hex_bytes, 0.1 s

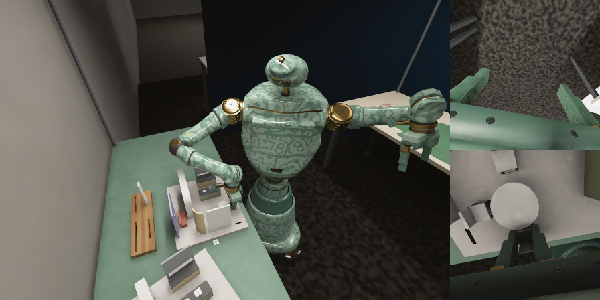R 0 869 674, 1 100 0, -31 0 95, 22. L 640 541 581, 11 97 -23, 91 0 42, 110. Base. Camera 908, -3 62 79, 100 5 0

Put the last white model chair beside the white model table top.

800800800800800800B2C800800800800800800000800800800
